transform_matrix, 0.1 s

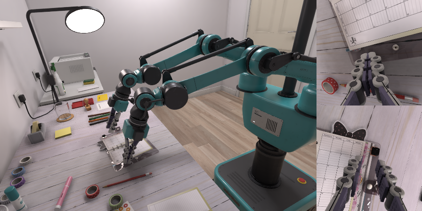R 895 -206 60, 45 -12 -89, 12 -97 19, 25. L 871 11 30, 36 -8 -93, -93 -1 -36, 0. Camera 928 556 499, -32 -84 -43, -92 39 -8
right matrix: 0.886 0.124 0.447 0.895 0.195 -0.974 -0.118 -0.206 0.421 0.192 -0.887 0.060; gripper: 0.025
left matrix: -0.015 -0.931 0.365 0.871 -0.997 -0.013 -0.076 0.011 0.076 -0.365 -0.928 0.030; gripper: 0.000

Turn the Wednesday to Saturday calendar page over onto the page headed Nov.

right matrix: 0.880 0.121 0.459 0.916 0.199 -0.972 -0.126 -0.203 0.430 0.203 -0.880 0.043
left matrix: -0.015 -0.932 0.363 0.872 -0.997 -0.013 -0.075 0.011 0.075 -0.363 -0.929 0.021
